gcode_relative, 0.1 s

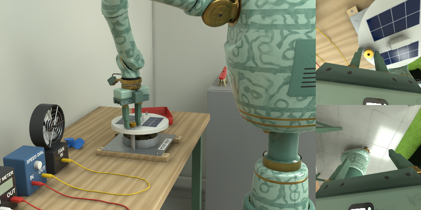R 372 -293 -9, 0 0 -100, 0 -100 0, 110. L 129 485 118, 0 0 -100, 40 -92 0, 34. Base. Camera -1179 735 545, 93 -24 -27, -25 -97 -1

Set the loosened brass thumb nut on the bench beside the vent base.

T2 G91 G1 X0.0 Y0.1 Z0.8 A0.0 B0.0 C10.5 S0.1
